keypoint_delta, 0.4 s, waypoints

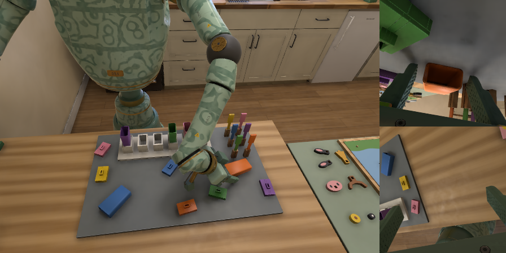R -535 381 415, 38 88 -29, -92 39 -1, 110. L 150 598 385, 65 71 28, -39 0 92, 65. Base. Camera 626, 3 72 70, 100 -4 0

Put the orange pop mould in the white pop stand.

R500500500 L500499500509501477490501521 B500500500
